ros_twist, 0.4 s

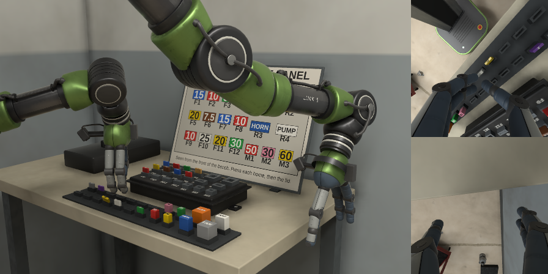R 568 -399 5, 0 0 -100, 100 0 0, 126, tips 0 -75 146, 12 74 147, -12 74 147. L 369 -3 59, -7 -7 -100, 78 62 -10, 6, tips 0 12 146, 12 -11 146, -12 -11 146. Base. Camera -225 -773 376, 73 64 -22, 66 -75 -1

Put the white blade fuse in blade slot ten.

right_twist: {linear: {x: 0.000, y: 0.000, z: 0.000}, angular: {x: 0.00, y: 0.00, z: 0.00}}
right_gripper: {position: 0.126}
right_thumb: {thumb_x: 0.000, thumb_y: 0.000, thumb_z: 0.000}
right_index: {index_x: 0.000, index_y: 0.000, index_z: 0.000}
right_middle: {middle_x: 0.000, middle_y: 0.000, middle_z: 0.000}
left_twist: {linear: {x: 0.000, y: 0.002, z: -0.018}, angular: {x: -0.01, y: 0.02, z: 0.13}}
left_gripper: {position: 0.007}
left_thumb: {thumb_x: 0.000, thumb_y: 0.000, thumb_z: 0.000}
left_index: {index_x: 0.000, index_y: 0.000, index_z: 0.000}
left_middle: {middle_x: 0.000, middle_y: 0.000, middle_z: 0.000}
cmd_vel: {linear: {x: 0.000, y: 0.000}, angular: {z: 0.000}}
